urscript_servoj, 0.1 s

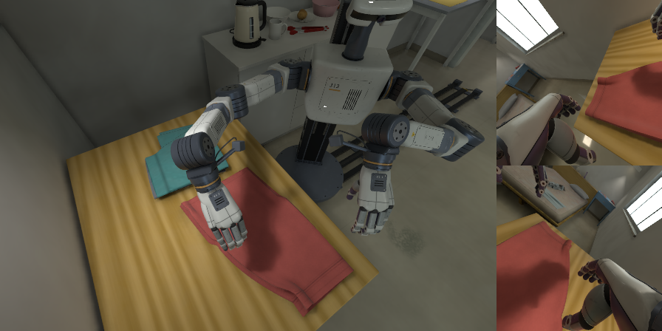R joints 99 33 -74 36 102 -81 -41, 730 -320 143, 0 0 -100, 72 70 0, 80, tips 15 -1 124, 21 94 125, 4 94 125, -12 95 121, -28 96 107. L joints 97 9 -71 74 57 -97 63, 646 -10 161, 0 0 -100, -100 -9 0, 79, tips 15 0 124, 21 -94 125, 4 -94 125, -13 -95 122, -28 -96 107. Torso joints 447. Base. Camera 965 -236 706, -61 -10 -79, -18 98 1
servoj([1.7315, 0.5733, -1.2895, 0.6203, 1.7721, -1.4066, -0.7081]) # right
rq_move(43) # right
set_thumb([0.015, -0.001, 0.124]) # right
set_index([0.021, 0.094, 0.125]) # right
set_middle([0.004, 0.094, 0.125]) # right
set_ring([-0.012, 0.095, 0.121]) # right
set_little([-0.028, 0.096, 0.107]) # right
servoj([1.6988, 0.1620, -1.2338, 1.2988, 0.9893, -1.6879, 1.0962]) # left
rq_move(44) # left
set_thumb([0.015, 0.000, 0.124]) # left
set_index([0.021, -0.094, 0.125]) # left
set_middle([0.004, -0.094, 0.125]) # left
set_ring([-0.013, -0.095, 0.122]) # left
set_little([-0.028, -0.096, 0.107]) # left
set_torso([0.447])
set_base([0.000, 0.000, 0.0000])

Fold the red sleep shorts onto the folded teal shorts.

servoj([1.7188, 0.5822, -1.2872, 0.6358, 1.7701, -1.3971, -0.7064]) # right
rq_move(49) # right
set_thumb([0.015, 0.001, 0.124]) # right
set_index([0.021, 0.093, 0.125]) # right
set_ring([-0.012, 0.094, 0.121]) # right
servoj([1.7026, 0.1202, -1.2386, 1.2852, 0.9722, -1.7197, 1.1712]) # left
rq_move(53) # left
set_thumb([0.015, -0.003, 0.125]) # left
set_index([0.021, -0.091, 0.126]) # left
set_middle([0.004, -0.095, 0.125]) # left
set_ring([-0.013, -0.093, 0.122]) # left
set_little([-0.028, -0.095, 0.108]) # left
